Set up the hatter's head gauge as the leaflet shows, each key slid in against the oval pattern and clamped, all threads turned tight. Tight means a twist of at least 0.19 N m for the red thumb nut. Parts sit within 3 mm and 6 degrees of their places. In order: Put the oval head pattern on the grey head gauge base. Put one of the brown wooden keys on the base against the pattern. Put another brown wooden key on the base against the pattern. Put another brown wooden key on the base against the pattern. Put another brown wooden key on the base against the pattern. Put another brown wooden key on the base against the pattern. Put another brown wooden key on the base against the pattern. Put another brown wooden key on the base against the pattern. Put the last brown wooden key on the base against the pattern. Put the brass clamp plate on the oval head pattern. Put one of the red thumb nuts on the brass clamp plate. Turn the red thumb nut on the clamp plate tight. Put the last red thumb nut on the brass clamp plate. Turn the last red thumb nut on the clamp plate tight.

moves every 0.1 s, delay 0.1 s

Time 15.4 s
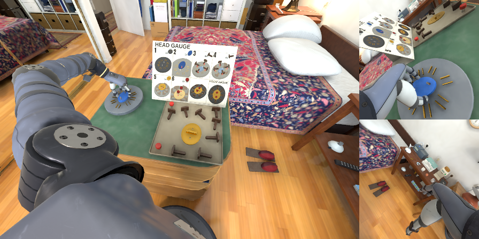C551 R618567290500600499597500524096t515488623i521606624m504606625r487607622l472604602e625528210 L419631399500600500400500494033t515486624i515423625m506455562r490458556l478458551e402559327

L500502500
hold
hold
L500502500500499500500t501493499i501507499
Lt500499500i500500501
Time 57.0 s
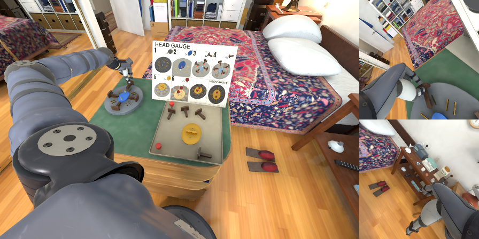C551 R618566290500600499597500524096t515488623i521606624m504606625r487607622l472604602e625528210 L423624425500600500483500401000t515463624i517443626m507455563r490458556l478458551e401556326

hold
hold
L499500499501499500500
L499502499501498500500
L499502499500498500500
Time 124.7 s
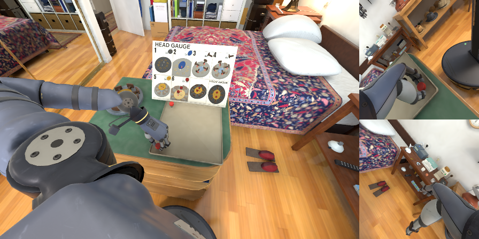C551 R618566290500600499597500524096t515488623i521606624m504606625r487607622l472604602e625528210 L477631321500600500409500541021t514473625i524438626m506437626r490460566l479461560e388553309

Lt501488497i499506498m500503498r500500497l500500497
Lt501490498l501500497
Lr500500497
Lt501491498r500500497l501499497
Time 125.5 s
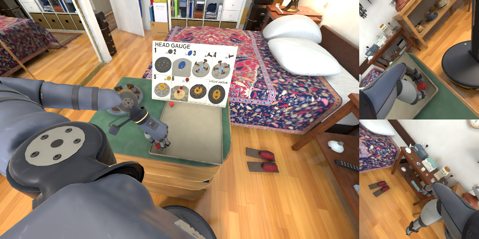C551 R618566290500600499597500524096t515488623i521606624m504606625r487607622l472604602e625528210 L477632321500600500409500541019t515472624i524438626m506438625r490460560l479461554e388553309

L500497500
L500491500r500499498l500499498
L500483500
L499470501500499500500
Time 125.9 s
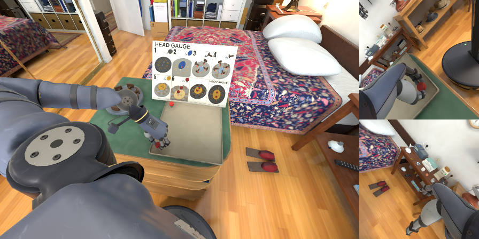C551 R618566290500600499597500524096t515488623i521606624m504606625r487607622l472604602e625528210 L477629321500600500409500540019t515472624i524438626m506438625r490459558l478460552e387553308

L497460504500495500500r500499499l500499499e489503481
L493465511500484500500t501490498
L488477518500473500500t501489497i499506498r499499499
L486489521500469500500t501488497i499507498m500504498r499499499l500499500
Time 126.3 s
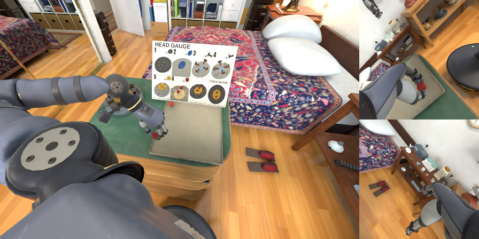C551 R618566290500600499597500524096t515488623i521606624m504606625r487607622l472604602e624528210 L474614324500600500403500525019t515471624i524438626m506438625r490458556l478459551e383553299

L486497521500469500500
L486500521500469500500e494497478
L486500521500468500500e496498481
L486500521500468500500e497496485
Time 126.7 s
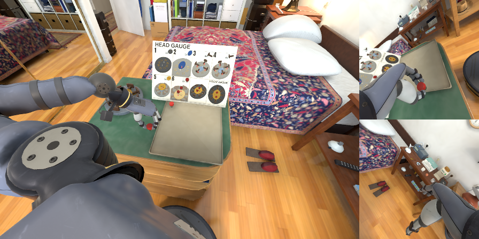C551 R618566290500600499597500524096t515488623i521606624m504606625r487607622l472604602e624528210 L468613333500600500403500477018t514471624i524438626m506438625r489457556l478458551e379551288

L486500521500469501500e497497489
L486500521500469501500e498500493
L486499522501468500500e499501496
L486499522501468500500e499505500
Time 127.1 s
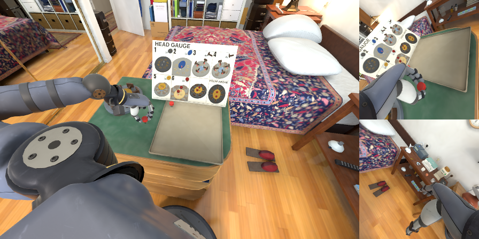C551 R618566290500600499597500524096t515488623i521606624m504606625r487607622l472604602e624528210 L461612343500600499424500435018t514471624i524438626m506438625r489457556l478458551e378550283

L486501521500468500500e500510505
L487501521500469500500
L487500522500469501500
L486499522500468501500
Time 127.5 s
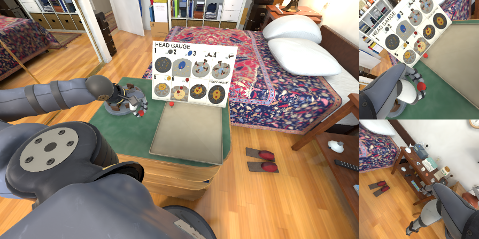C551 R618567290500600499597500524096t515488623i521606624m504606625r487607622l472604602e625528210 L455613352501600500462500407018t514471624i524438626m506438625r489457556l478458551e379553284

L486500521500468501500
L486500521500468501500e507505525
L486500521500468501500e509506527
L487500521500469501500
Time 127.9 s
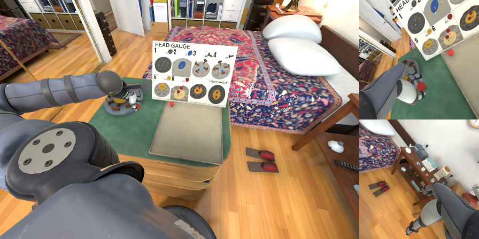C551 R618566290500600499597500524096t515488623i521606624m504606625r487607622l472604602e625528210 L449612361500600500510500400018t514471624i524438626m506438625r489457556l478458551e381555294

L487500521500469501500t503488497m500504499
L486500522500468500500
L486500521500468500500
L487500521500469501500
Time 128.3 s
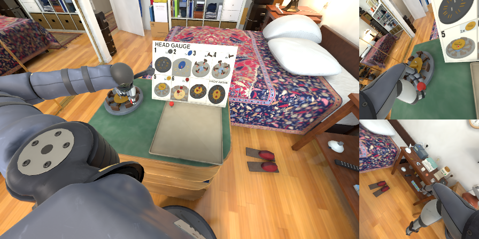C551 R618566290500600499597500524096t515488623i521606624m504606625r487607622l472604602e624528210 L443613371501600500555500416018t515471624i524438626m506438625r489457556l478458551e386555306

L487500521500469501500
L486500521500469500500
L486500521500469500500
L486500521500468501500
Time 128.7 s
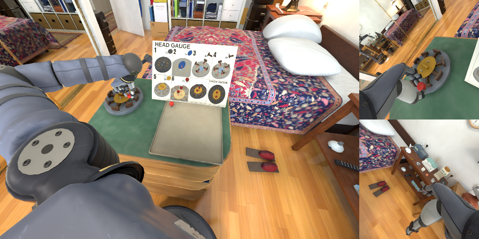C551 R618566290500600499597500524096t515488623i521606624m504606625r487607622l472604602e624528210 L436613380501600500587500451018t515471624i524438626m506438625r489457556l478458551e393554318

L486500521500468501500
L487500521500469500500
L487499521500469500500
L486499521500469500500e523497521
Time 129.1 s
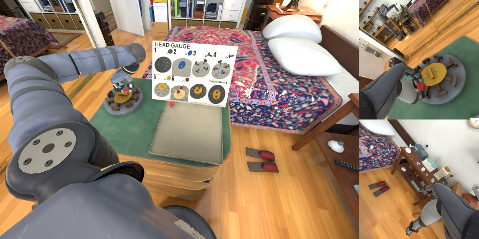C551 R618566290500600499597500524096t515488623i521606624m504606625r487607622l472604602e624528210 L430613389500600500600500497018t515471624i524438626m506438625r489457556l478458551e402554327

L486500522500469501500e525496521
L486500522500469501500e528499521
L486501521500470500500e530502520
L487504519500473500500e531502518
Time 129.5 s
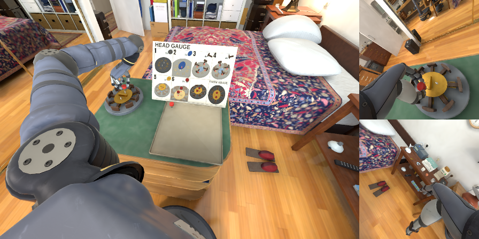C551 R618567290500600499597500524096t515488623i521606624m504606625r487607622l472604602e625528210 L424613399500600500590500543018t515471624i524438626m506438625r489457556l478458551e414553337

L489508515500477501500
L493511510501484501500
L496513505501492500500t501488497
L497509502501497500500
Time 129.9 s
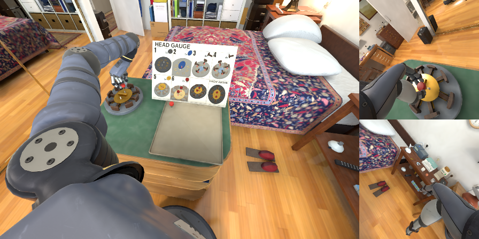C551 R618566290500600499597500524096t515488623i521606624m504606625r487607622l472604602e624528210 L420617404500600500573500568018t515471624i524438626m506438625r489457556l478458551e427555344

L498504501
hold
hold
hold
hold
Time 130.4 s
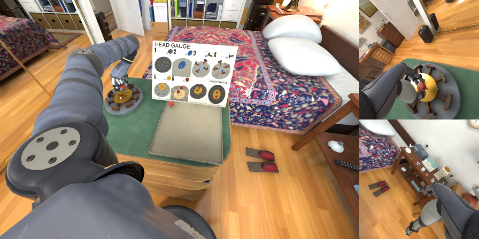C551 R618566290500600499597500524096t515488623i521606624m504606625r487607622l472604602e625528210 L420619405500600500572500569018t515471624i524438626m506438625r489457556l478458551e429557345

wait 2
L500501499
L500502499
L500503499
L501503500
L501503500
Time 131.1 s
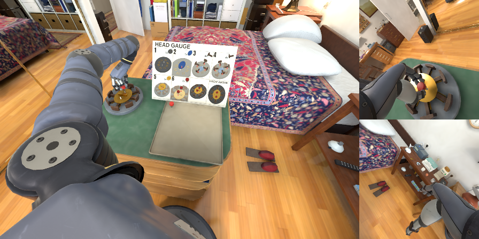C551 R618566290500600499597500524096t515488623i521606624m504606625r487607622l472604602e625528210 L420620405500600500572500569018t515471624i524438626m506438625r489457556l478458551e428557344

L500503500
L500504500
L500504500
L500504499
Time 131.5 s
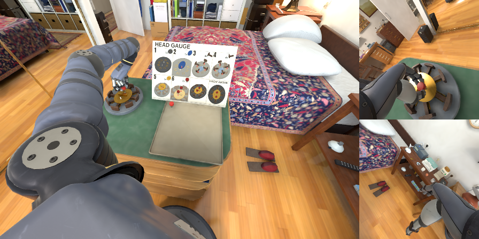C551 R618566290500600499597500524096t515488623i521606624m504606625r487607622l472604602e625528210 L420621405500600500572500569018t515471624i524438626m506438625r489457556l478458551e429558345

L500503499
L500502500
L500501500
hold
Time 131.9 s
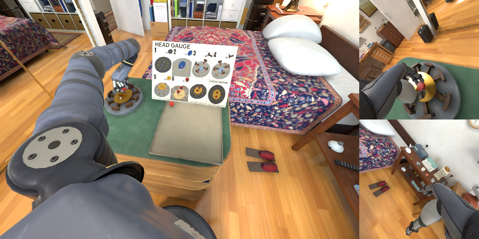C551 R618566290500600499597500524096t515488623i521606624m504606625r487607622l472604602e625528210 L420623405500600500572500569018t515471624i524438626m506438625r489457556l478458551e429558345

hold
L500500500500506500500t501486496i498508498m500505498
L500500501500515500500t501485496
L500500501500530500500i498509497
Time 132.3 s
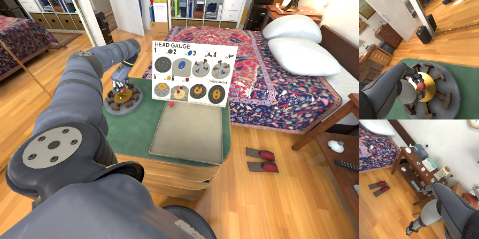C551 R618566290500600499597500524096t515488623i521606624m504606625r487607622l472604602e624528210 L420623405500600500577500564018t515471624i524438626m506438625r489457556l478458551e428558344

L500500500500543500500m500506498
L500500500500549500500
L500500500500549499500
L500500500500549499500
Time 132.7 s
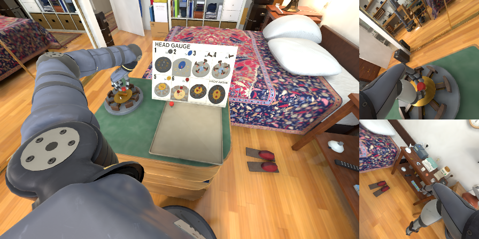C551 R618566290500600499597500524096t515488623i521606624m504606625r487607622l472604602e625528210 L420623405500600500600500505018t515471624i524438626m507437625r489457556l478458551e414555337

L500500500500549500500
L500500500500550500500
L500500500500550500500
L500500500500549499500e474501468
